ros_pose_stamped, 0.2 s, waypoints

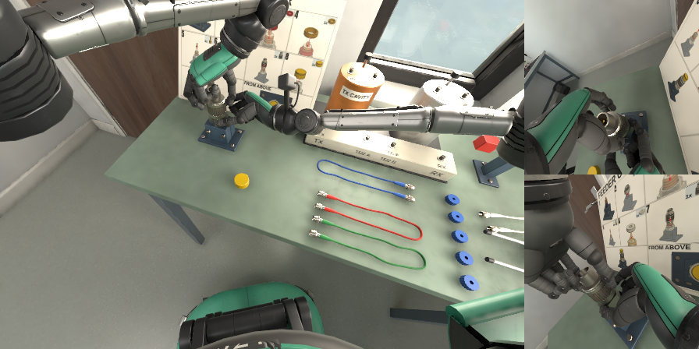R 582 3 76, 1 94 -35, 100 -1 1, 21, tips 17 23 124, 17 74 125, 6 45 62, -10 43 56, -22 42 50. L 587 11 116, 1 -1 -100, -5 -100 1, 51, tips 15 -14 124, 24 -79 126, 6 -80 125, -10 -40 66, -21 -39 59. Base. Camera 182 -15 420, 52 -13 -84, -17 -98 4
right_pose: {position: {x: 0.5820, y: 0.0025, z: 0.0760}, orientation: {x: -0.582, y: -0.580, z: -0.408, w: 0.399}}
right_gripper: {position: 0.0210}
right_thumb: {thumb_x: 0.0170, thumb_y: 0.0234, thumb_z: 0.1243}
right_index: {index_x: 0.0170, index_y: 0.0740, index_z: 0.1253}
right_middle: {middle_x: 0.0064, middle_y: 0.0447, middle_z: 0.0624}
right_ring: {ring_x: -0.0099, ring_y: 0.0432, ring_z: 0.0557}
right_little: {little_x: -0.0217, little_y: 0.0417, little_z: 0.0505}
left_pose: {position: {x: 0.5869, y: 0.0111, z: 0.1159}, orientation: {x: 1.000, y: -0.027, z: 0.005, w: 0.003}}
left_gripper: {position: 0.0507}
left_thumb: {thumb_x: 0.0151, thumb_y: -0.0138, thumb_z: 0.1245}
left_index: {index_x: 0.0235, index_y: -0.0792, index_z: 0.1257}
left_middle: {middle_x: 0.0062, middle_y: -0.0798, middle_z: 0.1255}
left_ring: {ring_x: -0.0097, ring_y: -0.0401, ring_z: 0.0657}
left_little: {little_x: -0.0210, little_y: -0.0389, little_z: 0.0595}
base: {forward: 0.0000, left: 0.0000, turn_left: 0.000}

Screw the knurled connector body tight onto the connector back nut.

right_pose: {position: {x: 0.5828, y: 0.0029, z: 0.0768}, orientation: {x: -0.582, y: -0.579, z: -0.408, w: 0.399}}
right_gripper: {position: 0.0056}
right_thumb: {thumb_x: 0.0222, thumb_y: 0.0595, thumb_z: 0.1102}
right_index: {index_x: 0.0198, index_y: 0.0408, index_z: 0.1139}
right_middle: {middle_x: 0.0064, middle_y: 0.0442, middle_z: 0.0628}
right_ring: {ring_x: -0.0102, ring_y: 0.0426, ring_z: 0.0560}
right_little: {little_x: -0.0211, little_y: 0.0413, little_z: 0.0508}
left_pose: {position: {x: 0.5855, y: 0.0116, z: 0.1152}, orientation: {x: 1.000, y: -0.003, z: 0.001, w: 0.002}}
left_gripper: {position: 0.0510}
left_thumb: {thumb_x: 0.0150, thumb_y: -0.0139, thumb_z: 0.1245}
left_index: {index_x: 0.0237, index_y: -0.0796, index_z: 0.1257}
left_middle: {middle_x: 0.0062, middle_y: -0.0797, middle_z: 0.1255}
left_ring: {ring_x: -0.0098, ring_y: -0.0406, ring_z: 0.0651}
left_little: {little_x: -0.0207, little_y: -0.0389, little_z: 0.0596}
